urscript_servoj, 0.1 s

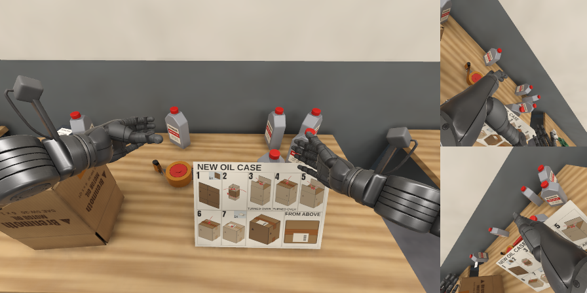R joints 33 78 -47 140 26 -31 156, 405 -159 1137, 34 93 -16, 84 -38 -39, 26, tips 56 104 74, 26 140 101, 4 150 106, -18 145 97, -40 123 85. L joints 42 66 -33 142 48 -52 144, 407 121 1219, 34 -93 -16, -84 -37 39, 96, tips 15 36 106, 21 -130 107, 4 -131 108, -13 -131 105, -31 -124 85. Torso joints 387. Base. Head 0 43. Camera 72 -4 1484, 73 0 -69, 0 -100 0
servoj([0.5735, 1.3667, -0.8156, 2.4366, 0.4576, -0.5418, 2.7160]) # right
rq_move(185) # right
set_thumb([0.056, 0.104, 0.074]) # right
set_index([0.026, 0.140, 0.101]) # right
set_middle([0.004, 0.150, 0.106]) # right
set_ring([-0.018, 0.145, 0.097]) # right
set_little([-0.040, 0.123, 0.085]) # right
servoj([0.7291, 1.1575, -0.5845, 2.4864, 0.8364, -0.9156, 2.5065]) # left
rq_move(0) # left
set_thumb([0.015, 0.036, 0.106]) # left
set_index([0.021, -0.130, 0.107]) # left
set_middle([0.004, -0.131, 0.108]) # left
set_ring([-0.013, -0.131, 0.105]) # left
set_little([-0.031, -0.124, 0.085]) # left
set_torso([0.387])
set_base([0.000, 0.000, 0.0000])
set_head([-0.0012, 0.7589])

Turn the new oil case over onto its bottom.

servoj([0.5706, 1.3713, -0.8144, 2.4360, 0.4552, -0.5369, 2.7193]) # right
rq_move(184) # right
set_thumb([0.055, 0.104, 0.074]) # right
set_index([0.027, 0.143, 0.097]) # right
set_middle([0.004, 0.153, 0.102]) # right
set_ring([-0.017, 0.145, 0.098]) # right
servoj([0.7320, 1.1529, -0.5861, 2.4879, 0.8344, -0.9203, 2.5074]) # left
set_index([0.021, -0.130, 0.108]) # left
set_middle([0.004, -0.130, 0.108]) # left
set_little([-0.031, -0.125, 0.083]) # left
set_base([-0.004, 0.041, 0.0065])
set_head([-0.0037, 0.7587])
